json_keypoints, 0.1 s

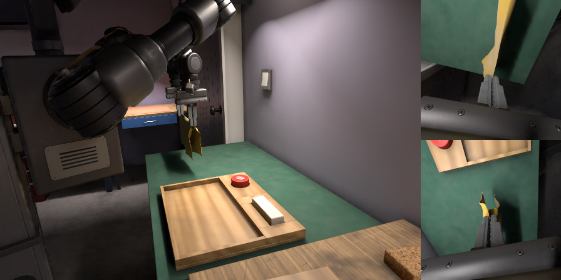R 461 40 204, 1 1 -100, -94 33 0, 3. L 543 274 203, 1 0 -100, -94 33 0, 2. Base. Camera -27 -756 393, 56 79 -27, 81 -59 -6
{"right": {"points": [460.7, 39.2, 323.6, 472.2, 36.5, 203.6, 450.6, 44.0, 203.6]}, "left": {"points": [542.0, 273.8, 322.8, 532.1, 277.6, 202.7, 553.2, 270.2, 202.8]}, "base": [0.0, 0.0, 0.000]}

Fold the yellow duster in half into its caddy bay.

{"right": {"points": [462.6, 39.3, 337.4, 474.8, 36.0, 217.4, 450.4, 44.5, 217.5]}, "left": {"points": [543.5, 273.6, 336.5, 534.4, 277.1, 216.5, 553.3, 270.6, 216.6]}}
